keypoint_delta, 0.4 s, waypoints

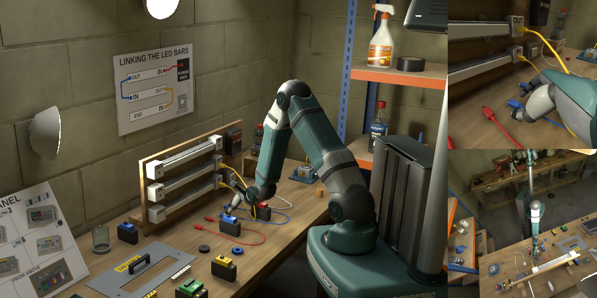R 16 795 1565, -62 78 11, 18 0 98, 20, tips 15 22 125, 15 72 125, 6 43 74. Base. Camera 822, 0 33 94, 100 0 0

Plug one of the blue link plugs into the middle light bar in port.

R494514505500500496501500505t500500500i500500500m500500500 B500500500
